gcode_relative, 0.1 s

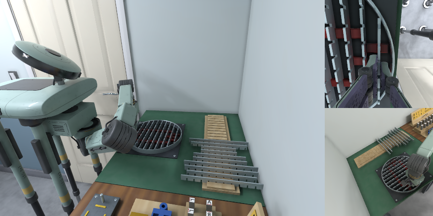R 385 165 930, 0 0 -100, -100 0 0, 3. Base. Camera 786 -651 1444, -24 88 -41, 97 23 -7

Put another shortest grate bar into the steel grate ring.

G91 G1 X0.0 Y0.2 Z-4.4 A0.0 B0.0 C0.0 S0.1
